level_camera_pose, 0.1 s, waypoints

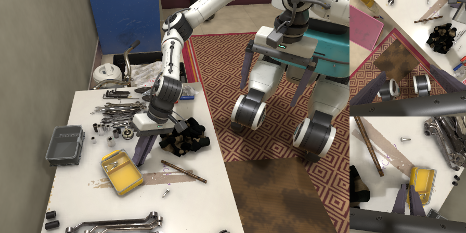R -118 674 460, -39 88 -27, -72 -47 -51, 11. L 251 457 530, 0 100 0, -86 0 52, 128. Camera 707, 0 72 69, 100 1 0
R471669365461588473428453449011 L563614382500600500414500552128

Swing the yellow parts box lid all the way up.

R471669365457585470431448450016
